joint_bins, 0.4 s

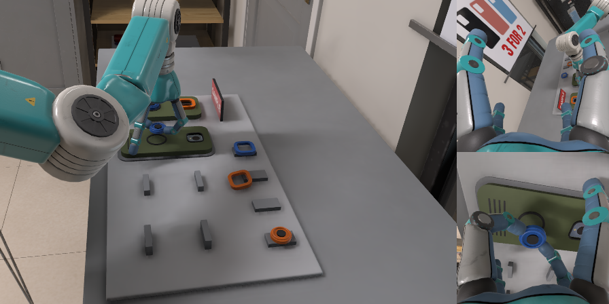R joints 60 16 -47 80 55 -105 108, 478 -62 42, -1 -1 -100, 67 -74 0, 26, tips 0 -20 111, 77 0 121, 0 20 111, -82 0 119. L joints 36 50 7 105 -62 67 -121, 470 241 394, 29 -96 -7, -96 -29 4, 126, tips 0 73 123, 73 0 123, 0 -73 123, -73 0 123. Torso joints 461. Base. Camera 277 -808 511, 35 75 -55, 92 -39 6

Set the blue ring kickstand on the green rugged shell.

127 128 124 129 130 132 133 23 128 128 128 128 128 128 128 128 128 128 128 128 128 128 128 128 128 128 128 255 128 128 128 128 128 128 128 128 128 128 128 128 128 128 128 128
